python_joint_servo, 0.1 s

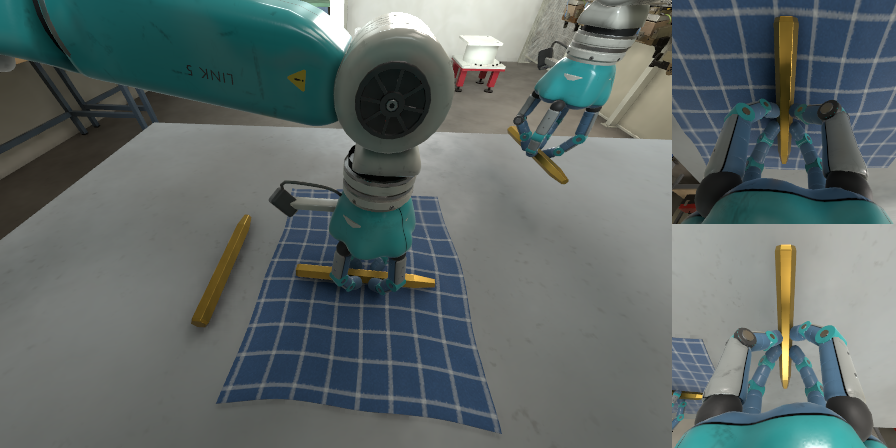R joints 62 36 -56 56 -109 84 -21, 582 -276 952, 1 2 -100, -65 -76 -2, 14, tips 0 -11 121, 17 0 122, 0 17 122, -12 0 122. L joints 66 15 -83 92 -114 81 136, 343 -8 898, -1 0 -100, 71 70 -1, 17, tips 0 16 121, 15 0 122, 0 -15 122, -17 0 122. Torso joints 571. Base. Head 6 45. Camera 158 8 1167, 70 7 -71, 10 -99 0
right.servo_j([1.088, 0.631, -0.982, 0.985, -1.902, 1.470, -0.374])
right.gripper.move(0.014)
right.move_thumb(0.000, -0.011, 0.121)
right.move_index(0.017, 0.000, 0.122)
right.move_middle(0.000, 0.017, 0.122)
right.move_ring(-0.012, 0.000, 0.122)
left.servo_j([1.155, 0.259, -1.454, 1.610, -1.991, 1.406, 2.374])
left.gripper.move(0.017)
left.move_thumb(0.000, 0.016, 0.121)
left.move_index(0.015, 0.000, 0.122)
left.move_middle(0.000, -0.015, 0.122)
left.move_ring(-0.017, 0.000, 0.122)
torso.move(0.571)
base.move(0.000, 0.000, 0.000)
head.move(0.105, 0.784)

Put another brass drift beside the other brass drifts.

right.servo_j([1.088, 0.632, -0.982, 0.988, -1.902, 1.471, -0.372])
right.gripper.move(0.000)
right.move_thumb(-0.001, 0.007, 0.109)
right.move_index(-0.014, 0.001, 0.098)
right.move_middle(-0.003, -0.016, 0.097)
right.move_ring(0.018, 0.001, 0.098)
left.servo_j([1.157, 0.248, -1.454, 1.596, -1.988, 1.413, 2.381])
left.gripper.move(0.004)
left.move_thumb(0.000, 0.017, 0.121)
left.move_index(0.016, 0.000, 0.122)
left.move_middle(0.000, -0.016, 0.122)
left.move_ring(-0.018, 0.000, 0.122)
